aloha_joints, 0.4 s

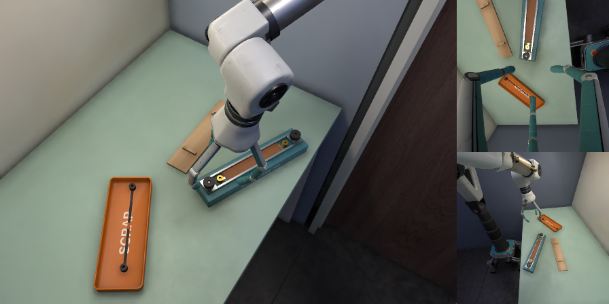R joints 111 50 -123 117 -96 64 113, 465 -174 195, 19 1 -98, -67 73 -12, 90, tips 0 -51 199, 44 25 200, -44 26 200. Torso joints 420. Base. Camera 250 208 881, 26 -51 -82, -86 -51 5
[1.945, 0.867, -2.152, 2.035, -1.680, 1.110, 1.977, 0.51, 0.000, -0.051, 0.199, 0.044, 0.025, 0.200, -0.044, 0.026, 0.200, 0.420, 0.000, 0.000, 0.000]

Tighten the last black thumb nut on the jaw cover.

done
